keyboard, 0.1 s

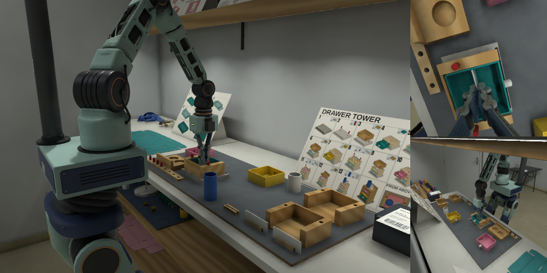R -8 399 1202, 0 100 0, 83 0 55, 2. Base. Camera 466, 0 24 97, 100 1 0

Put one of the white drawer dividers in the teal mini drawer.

> z11
